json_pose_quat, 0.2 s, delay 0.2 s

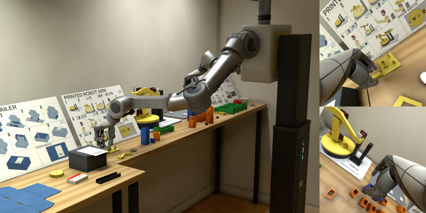R 528 -87 191, 0 0 -100, 100 4 0, 26, tips 14 21 134, 17 80 135, 7 47 80, -11 44 71. L 530 671 44, 0 0 -100, -100 1 0, 25, tips 15 -30 134, 26 -72 135, 7 -71 135, -11 -43 72. Base. Camera -759 2057 604, 57 -80 -20, -82 -58 0
{"right": {"position": [0.528, -0.087, 0.191], "rotation": [0.001, 0.692, 0.721, -0.001], "gripper": 0.026, "thumb": [0.014, 0.021, 0.134], "index": [0.017, 0.080, 0.135], "middle": [0.007, 0.047, 0.080], "ring": [-0.011, 0.044, 0.071]}, "left": {"position": [0.530, 0.671, 0.044], "rotation": [0.002, 0.704, -0.710, 0.000], "gripper": 0.025, "thumb": [0.015, -0.030, 0.134], "index": [0.026, -0.072, 0.135], "middle": [0.007, -0.071, 0.135], "ring": [-0.011, -0.043, 0.072]}, "base": [0.000, 0.000, 0.000]}

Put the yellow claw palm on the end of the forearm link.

{"right": {"rotation": [0.000, 0.692, 0.722, -0.001], "thumb": [0.014, 0.020, 0.134], "index": [0.016, 0.080, 0.135], "middle": [0.007, 0.047, 0.079]}, "left": {"position": [0.530, 0.671, 0.032], "rotation": [0.001, 0.704, -0.710, 0.000], "gripper": 0.021, "thumb": [0.015, -0.033, 0.134], "index": [0.026, -0.069, 0.135], "middle": [0.007, -0.068, 0.135]}}
